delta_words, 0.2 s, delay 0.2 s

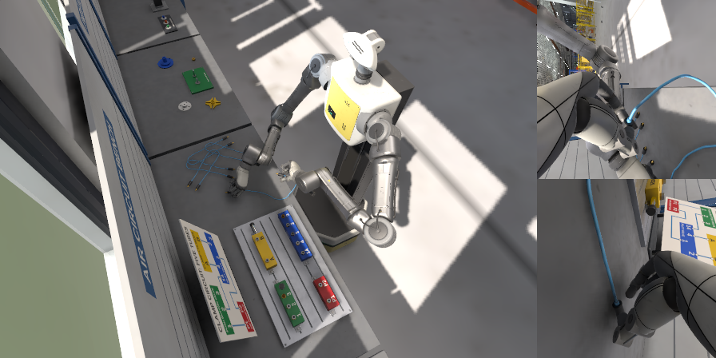R -192 1389 824, -69 71 -13, 18 -1 -98, 14, tips 16 30 122, 18 72 123, 7 47 80, -11 44 71. L 63 1248 830, -69 71 17, -24 0 -97, 1, tips 18 -40 122, 19 -66 123, 7 -49 68, -11 -46 60. Base. Camera 1406, 0 84 54, 100 0 0

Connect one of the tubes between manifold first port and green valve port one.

R left 5 down 13 near 1 tipaway 0t500500500i500500500m500500500r500500500 L right 0 close 1t503488495i502510496m500500500r500500500 B500500500
